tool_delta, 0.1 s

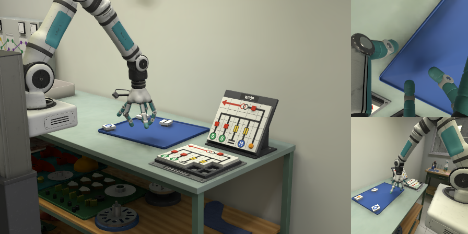R -156 619 2123, 1 100 0, 82 -1 57, 61, tips 0 -38 147, 113 -37 129, 23 31 147, -23 31 147, -112 -36 130. Base. Camera 1574, 0 27 96, 100 1 0

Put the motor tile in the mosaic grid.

R554496501501500503499t500500501i501500500m499501500r500500500l499500499 B500500500
